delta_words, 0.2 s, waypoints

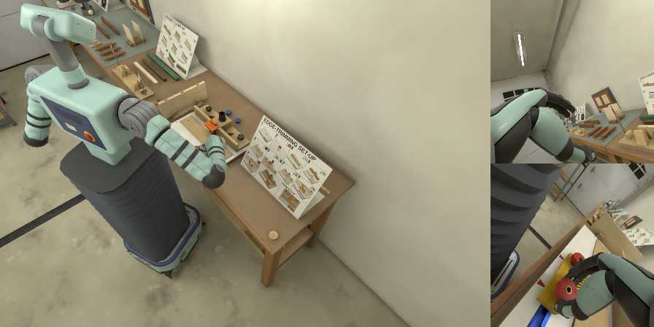R -207 1114 892, 0 100 0, -62 0 78, 30, tips 13 17 104, 21 60 105, 6 60 105. L -985 930 1305, 25 61 75, 26 71 -66, 60, tips 12 -3 104, 18 -76 105, 4 -76 105. Base. Camera 1182, 0 80 61, 100 0 0

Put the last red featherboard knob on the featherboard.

R right 1 down 1 cw 10 close 14t501514497i499494499m500493498 L right 0 open 1t500500500i500500500m500499500 B500500500
